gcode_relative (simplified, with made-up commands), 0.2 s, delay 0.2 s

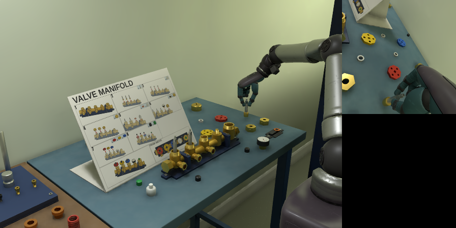R 573 -310 74, 0 1 -100, 77 64 1, 0, tips 15 35 124, 16 57 125, 6 44 69, -10 40 61, -20 39 54. Base. Camera -229 935 632, 65 -65 -38, -71 -70 -1

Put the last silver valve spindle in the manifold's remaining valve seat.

G91 G1 X-6.9 Y35.7 Z15.9 A-0.5 B0.5 C0.8 S0.0
M100 (middle) 0.1 0.1 -2.3
M100 (ring) 0.1 0.4 -1.4
M100 (little) -0.1 0.6 -1.1
